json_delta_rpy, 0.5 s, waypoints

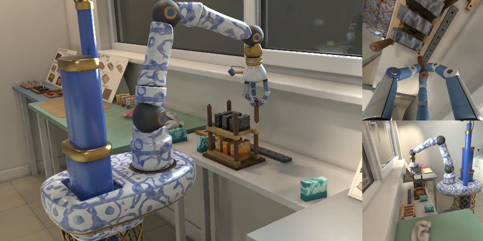R 494 -49 237, 12 7 -99, 99 -5 12, 11, tips 0 -12 145, 13 6 146, -12 7 146. Base. Camera -615 -1195 627, 53 80 -27, 82 -57 -5

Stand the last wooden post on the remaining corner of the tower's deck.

{"arm": {"position": {"x": -1.5, "y": 2.3, "z": -13.4}, "rotation": {"roll": -0.2, "pitch": 0.4, "yaw": 0.2}, "grip": 0.12, "thumb": {"thumb_x": 0.0, "thumb_y": 22.4, "thumb_z": -14.3}, "index": {"index_x": -30.0, "index_y": -15.9, "index_z": -23.8}, "middle": {"middle_x": 29.0, "middle_y": -18.0, "middle_z": -25.0}}}
